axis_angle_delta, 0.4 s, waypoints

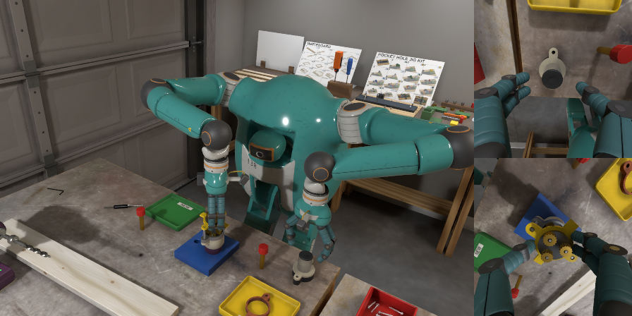R 451 29 131, 2 1 -100, 75 66 2, 50, tips 0 -34 145, 12 33 147, -12 34 146. L 364 259 89, -1 0 -100, -1 -100 0, 68, tips 0 43 145, 12 -42 147, -12 -42 147. Base. Camera 1101 511 721, -75 -48 -45, -56 83 4

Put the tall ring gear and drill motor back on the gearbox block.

right position: 0.1 -0.2 -0.2; rotation: 0.39 0.92 0.03 0.7; gripper: 3.5; thumb: 0.0 0.8 -0.2; index: 0.0 -0.7 -0.1; middle: 0.0 -0.7 -0.1
left position: 0.0 0.1 0.0; rotation: 0.17 -0.98 0.05 0.4; gripper: 6.9; thumb: 0.0 0.0 0.0; index: 0.0 0.1 0.0; middle: 0.0 0.0 0.0
base: 0.0 0.0 0.0
